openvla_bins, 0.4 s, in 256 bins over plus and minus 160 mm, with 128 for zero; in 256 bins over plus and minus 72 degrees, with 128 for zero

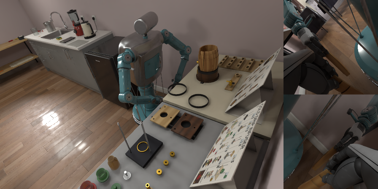R 220 117 1660, 37 73 58, 66 -64 38, 3, tips 16 37 124, 24 55 126, 6 55 125. L 323 38 1726, 17 87 46, 72 -43 54, 3, tips 15 -38 124, 23 -55 125, 6 -55 125. Base. Camera 1575, -21 -77 -60

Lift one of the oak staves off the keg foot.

134 150 145 128 128 128 0 128 128 128 128 128 128 128 128 128 134 149 145 128 128 128 0 128 128 128 128 128 128 128 128 128 128 128 128
